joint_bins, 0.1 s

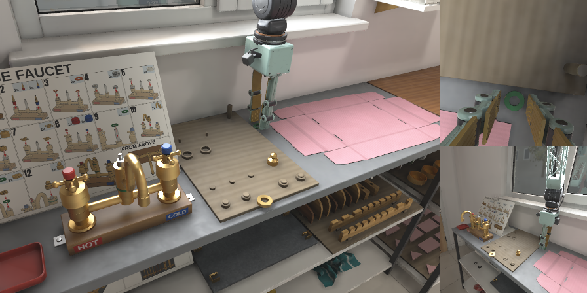R joints -4 58 100 0 22 -85, 818 59 812, -1 0 -100, 100 0 -1, 43. Torso joints 231. Camera 109 617 1303, 71 -42 -56, -48 -87 5

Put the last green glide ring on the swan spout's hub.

128 129 127 128 128 128 62 128
